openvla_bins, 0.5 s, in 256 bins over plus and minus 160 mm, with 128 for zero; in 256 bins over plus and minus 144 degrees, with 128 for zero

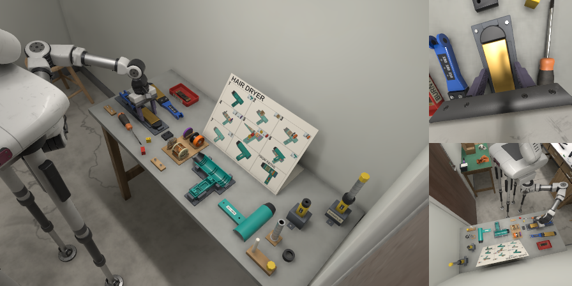R -298 -127 1402, 9 77 63, -72 49 -50, 58. Base. Camera 1021, 7 -66 -75

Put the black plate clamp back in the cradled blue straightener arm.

135 119 110 128 128 128 133 128 128 128
